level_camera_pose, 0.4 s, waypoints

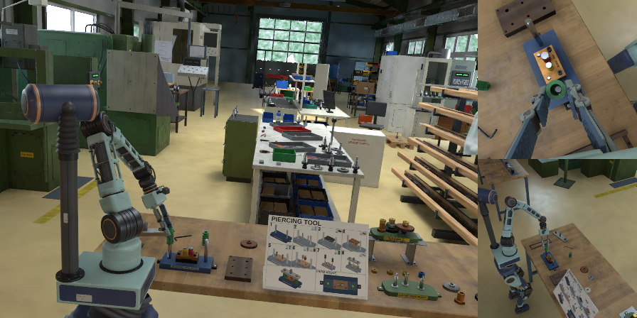R -249 749 1721, 45 88 -12, -26 0 -97, 29. Base. Camera 906, 2 23 97, 100 -8 0
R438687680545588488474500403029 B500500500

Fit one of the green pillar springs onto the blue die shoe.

R438701680545588488474500403020
